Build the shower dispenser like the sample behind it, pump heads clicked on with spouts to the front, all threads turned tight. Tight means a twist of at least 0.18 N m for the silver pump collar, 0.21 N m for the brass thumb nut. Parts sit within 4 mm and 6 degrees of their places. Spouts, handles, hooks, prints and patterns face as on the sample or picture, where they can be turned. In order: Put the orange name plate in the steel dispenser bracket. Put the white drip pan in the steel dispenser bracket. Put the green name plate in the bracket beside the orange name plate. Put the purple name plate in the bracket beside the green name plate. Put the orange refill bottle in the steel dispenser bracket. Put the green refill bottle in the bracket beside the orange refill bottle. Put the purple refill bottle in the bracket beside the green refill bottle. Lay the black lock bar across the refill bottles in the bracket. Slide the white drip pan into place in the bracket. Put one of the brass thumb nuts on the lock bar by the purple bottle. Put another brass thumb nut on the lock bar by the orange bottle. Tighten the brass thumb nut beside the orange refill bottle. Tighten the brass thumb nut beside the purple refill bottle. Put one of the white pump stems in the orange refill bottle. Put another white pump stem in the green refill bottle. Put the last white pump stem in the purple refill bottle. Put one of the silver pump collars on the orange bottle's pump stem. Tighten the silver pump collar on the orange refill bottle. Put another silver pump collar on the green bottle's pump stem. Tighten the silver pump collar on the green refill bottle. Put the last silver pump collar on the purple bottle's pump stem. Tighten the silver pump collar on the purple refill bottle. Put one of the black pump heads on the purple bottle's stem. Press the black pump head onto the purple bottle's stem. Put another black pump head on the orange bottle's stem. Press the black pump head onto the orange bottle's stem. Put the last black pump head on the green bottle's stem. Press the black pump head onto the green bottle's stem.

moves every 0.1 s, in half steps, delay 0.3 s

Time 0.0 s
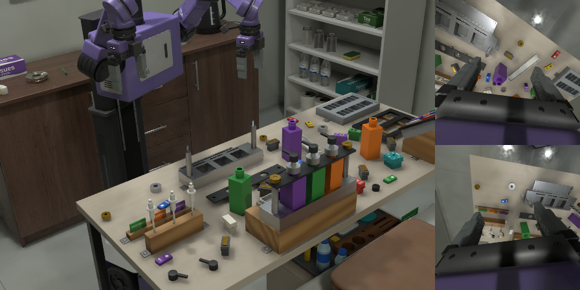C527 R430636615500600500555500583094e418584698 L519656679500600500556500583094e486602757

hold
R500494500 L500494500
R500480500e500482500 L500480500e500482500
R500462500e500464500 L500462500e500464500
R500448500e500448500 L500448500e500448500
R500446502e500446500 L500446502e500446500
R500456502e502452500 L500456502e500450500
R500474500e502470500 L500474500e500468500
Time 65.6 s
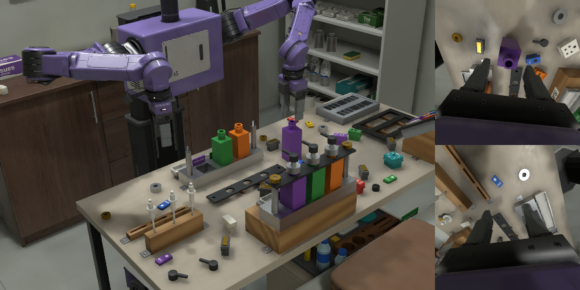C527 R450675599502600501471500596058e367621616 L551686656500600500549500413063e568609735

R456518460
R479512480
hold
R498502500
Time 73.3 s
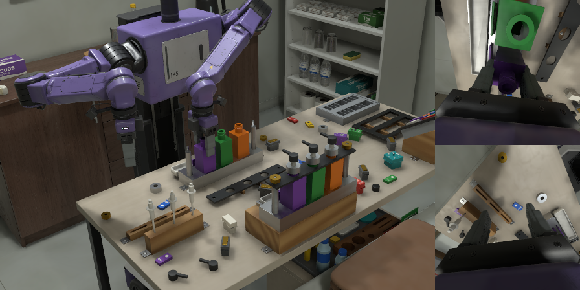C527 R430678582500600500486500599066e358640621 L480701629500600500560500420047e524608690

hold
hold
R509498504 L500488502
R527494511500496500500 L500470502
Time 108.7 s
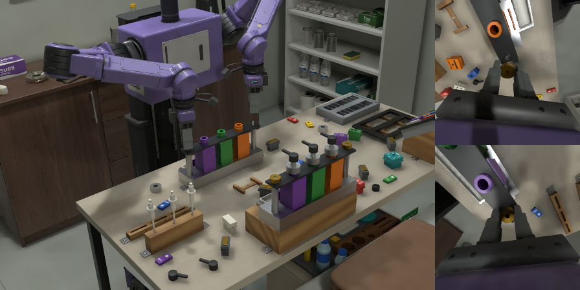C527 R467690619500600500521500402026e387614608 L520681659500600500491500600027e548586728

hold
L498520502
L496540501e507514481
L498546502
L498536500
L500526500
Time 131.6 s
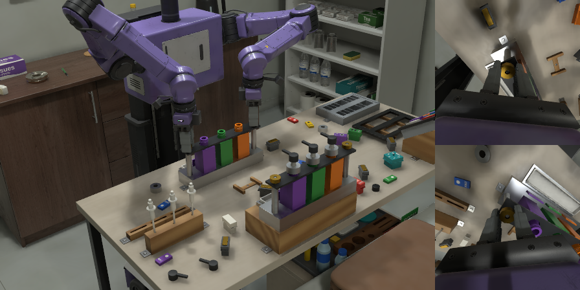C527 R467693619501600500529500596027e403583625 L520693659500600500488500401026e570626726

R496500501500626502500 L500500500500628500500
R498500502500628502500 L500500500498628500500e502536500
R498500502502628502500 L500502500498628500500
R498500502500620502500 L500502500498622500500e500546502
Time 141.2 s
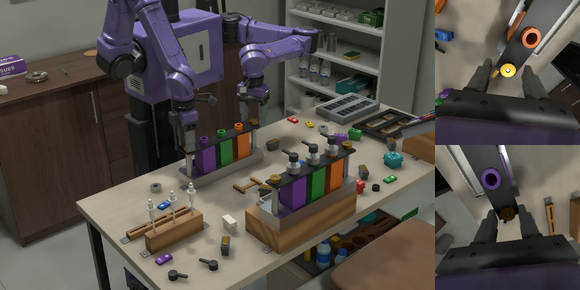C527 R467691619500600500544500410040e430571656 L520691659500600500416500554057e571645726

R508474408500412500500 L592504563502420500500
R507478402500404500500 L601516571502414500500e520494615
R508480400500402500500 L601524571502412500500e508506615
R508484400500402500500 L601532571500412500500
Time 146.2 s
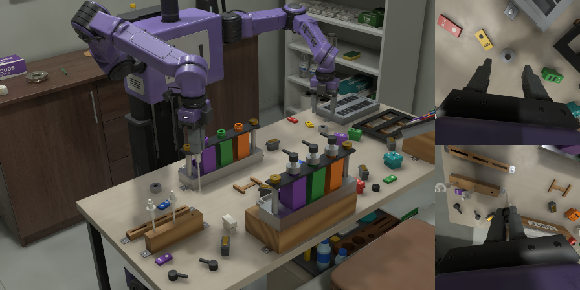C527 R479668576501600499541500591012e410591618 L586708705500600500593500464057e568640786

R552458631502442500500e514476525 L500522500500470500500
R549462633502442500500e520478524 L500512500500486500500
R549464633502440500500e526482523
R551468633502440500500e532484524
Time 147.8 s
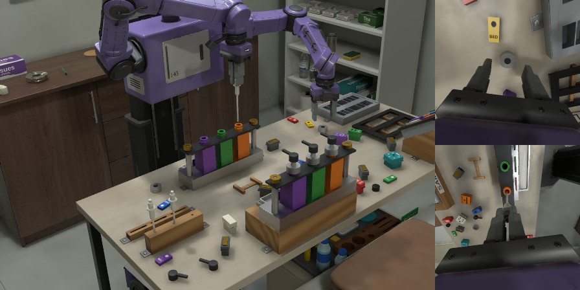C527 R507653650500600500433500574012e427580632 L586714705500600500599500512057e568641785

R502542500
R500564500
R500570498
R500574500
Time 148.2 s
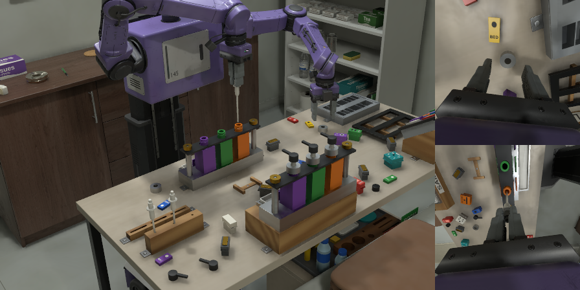C527 R507655650500600500433500574012e427580632 L586713705500600500599500512057e568641785

R500574500e525522484
R500574500
R500574500
R498572500500500500500
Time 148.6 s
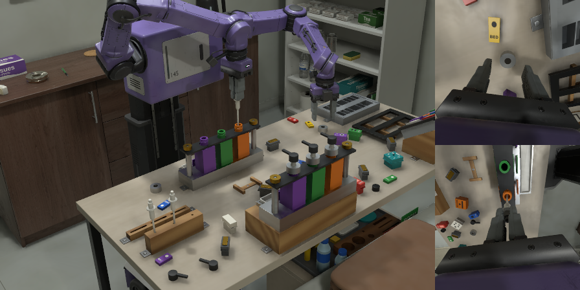C527 R507667650500600500433500574012e430582631 L586713705500600500599500512057e568641785

R498568502
R500552500
R500536500
R500522500
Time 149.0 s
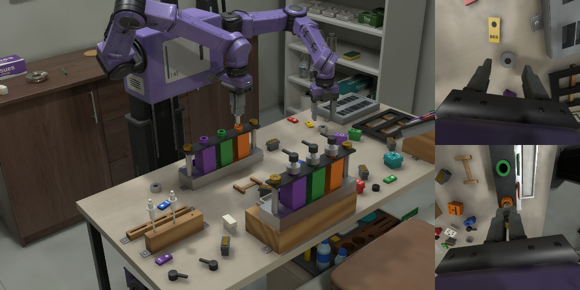C527 R507680650500600500433500574012e435586628 L586713705500600500599500512057e568641785

R498516500
R498510500
hold
hold
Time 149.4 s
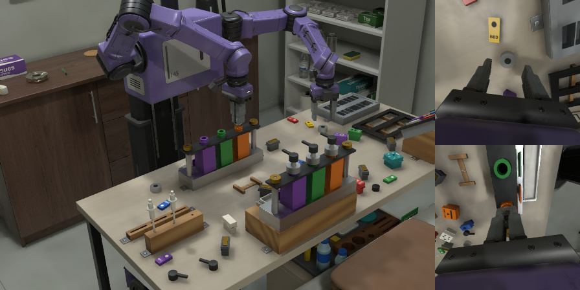C527 R507687650500600500433500574012e438589628 L586713705500600500599500512057e568641785

R500500500500500500522
hold
hold
R500500500
R500498500
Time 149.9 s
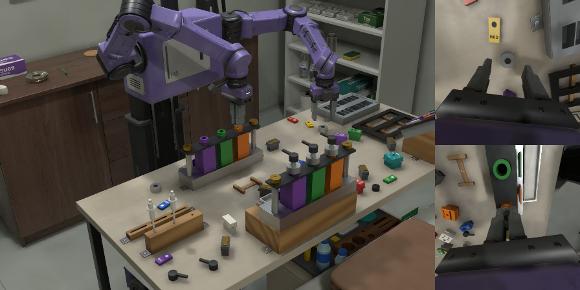C527 R507688650500600500433500574020e439589628 L586713705500600500599500512057e568641785

R500480500
R498462498
R497448493500502500500e472488497
R489448482500504500500
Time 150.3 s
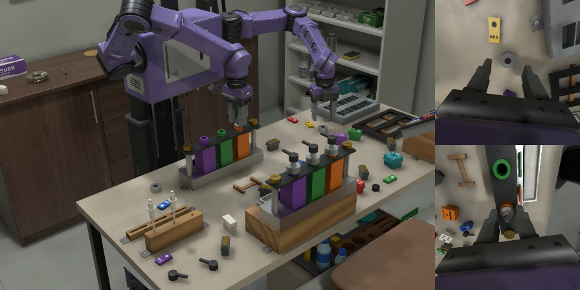C527 R507688650500600500433500574034e439589628 L586713705500600500599500512057e568641785

R476454451500510500500
R460464416500514500500
R445474387500520500500
R436482371500522502500
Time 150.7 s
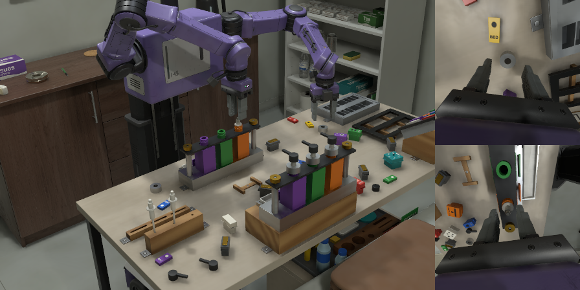C527 R507680649500600500434500575034e435587628 L586714705500600500599500512057e568641785

R433488364500524502500e417518465
R433494362500524502500e421524466
R433498362500526500500e426528469
R434502360500526500500e436528474
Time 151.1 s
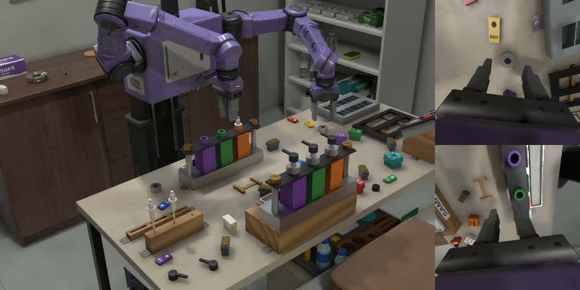C527 R498675632501600500442500581034e422586623 L586713705500600500599500512057e568641785

R434504360498526502500e443530478
R432506360498524502500
R432508360498524502500
R432510360500524502500
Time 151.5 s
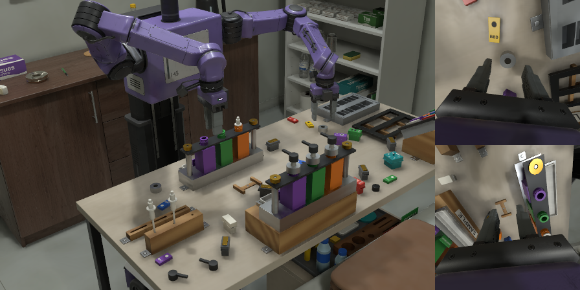C527 R487674608501600501455500589034e408591617 L586713705500600500599500512057e568641785

R434514360500524502500
R433516362498524502500e490536478
R436520367498524500500e496540475
R439524375498522500500e504540476
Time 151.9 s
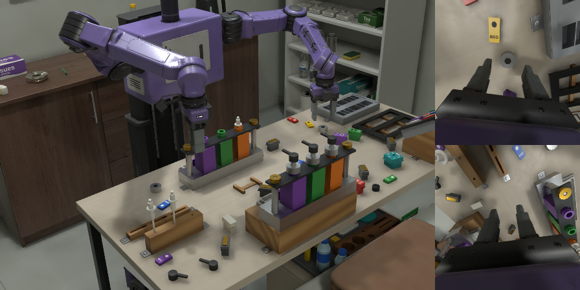C527 R475675584500600501468499595034e400597614 L586713705500600500599500512057e568641785

R453528400498518500500e510534479
R466526431498512502500
R482518462498508502500
hold
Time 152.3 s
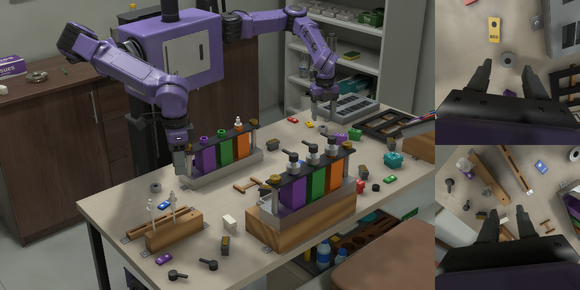C527 R464678561500600501482499598034e399603610 L586713705500600500599500512057e568641785

hold
hold
R504520499
R507542497
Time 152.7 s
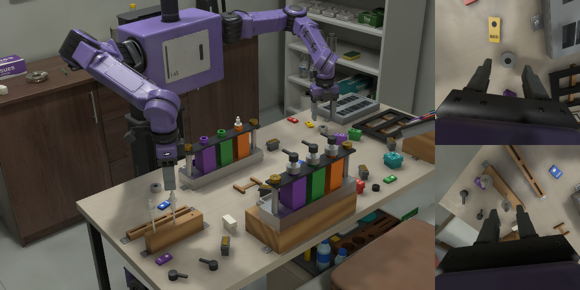C527 R459682552500600501488499599034e401607608 L586713705500600500599500512057e568641785

R505558497
R502556498
R500536500
hold
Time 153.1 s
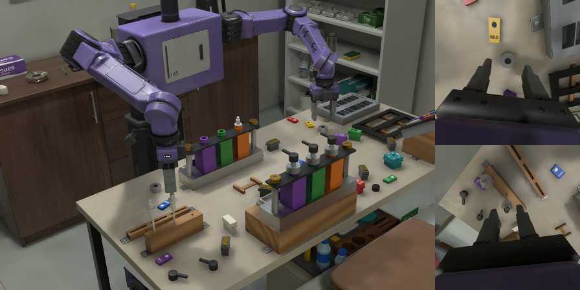C527 R460685551500600500488500599034e402607607 L586713705500600500599500512057e568641785

hold
R500500500
hold
R500502500500500500466
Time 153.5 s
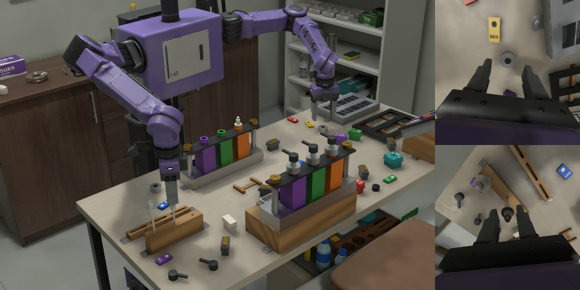C527 R460692551500600500488500599034e403610606 L586713705500600500599500512057e568641785

R500500500
hold
hold
R500496500
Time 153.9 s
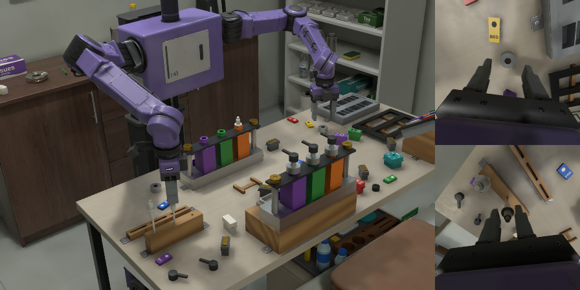C527 R460692551500600500488500599014e403610606 L586713705500600500599500512057e568641785

R500480500
R500460500
R500442500
R500434502
R501434504e490482510
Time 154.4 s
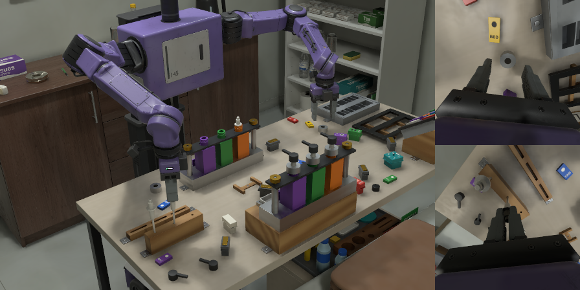C527 R460691551500600500488500599012e403610606 L586713705500600500599500512057e568641785

R504436513500498500500
R515440539500494500500
R526442572500488500500
R540442605500484500500
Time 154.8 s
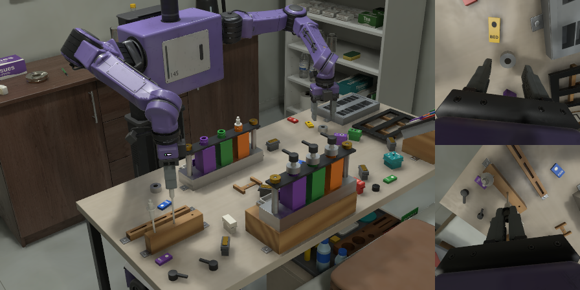C527 R460681551500600500488500599012e402606608 L586713705500600500599500512057e568641785

R547442626500480500500
R550444639502480500500e486456534
R552448643502478500500e494458533
R553452646502478500500e502460533
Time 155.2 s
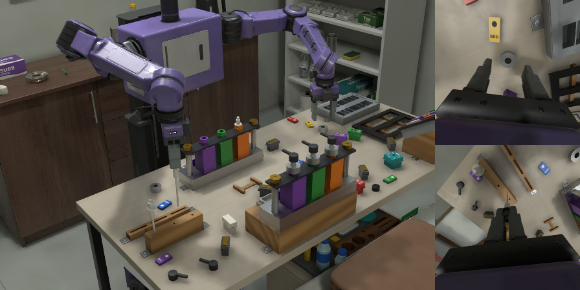C527 R464670561500600499483501598012e399600612 L586713705500600500599500512057e568641785

R553454646502478500500e512456535
R555458648502478500500e520458536
R555460648502478500500e528458536
R555466648502478500500e536460537
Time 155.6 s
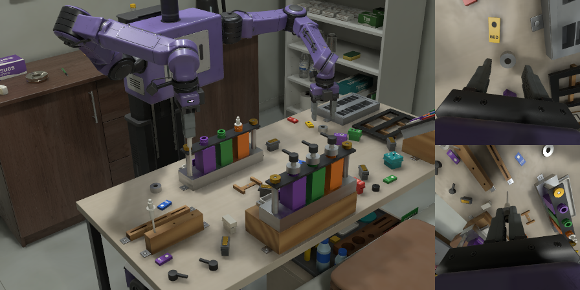C527 R473661586500600499470501595012e397592618 L586713705500600500599500512057e568641785

R555468648502478500500e542460538
R553478646502478500500e546464537
R551486637502480500500
R540502609502484498500
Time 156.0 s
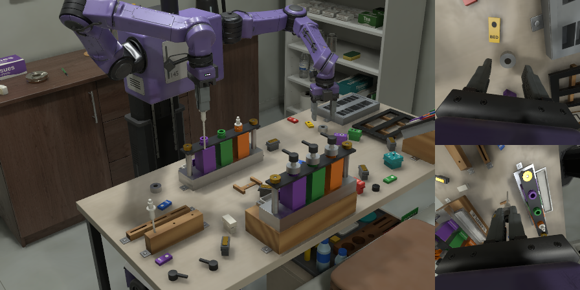C527 R483654611500600499458501591012e401584625 L586713705500600500599500512057e568641785

R527516574502490498500
R513518539502494498500
R505510515
hold
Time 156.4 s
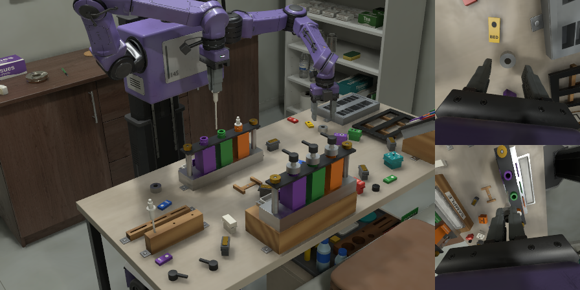C527 R491651635499600499447500585012e409578631 L586713705500600500599500512057e568641785

hold
hold
R502520500
R502542500
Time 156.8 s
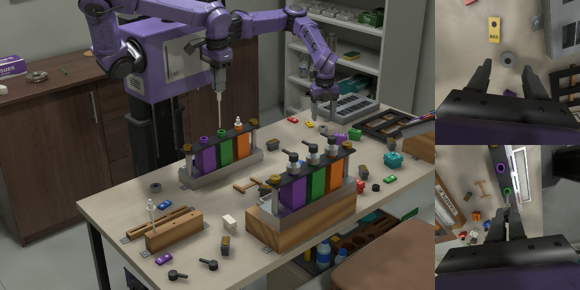C527 R493653639500600500445500584012e412578632 L586713705500600500599500512057e568641785

R500564500
R500570500
R500574500e522518480
R500574500
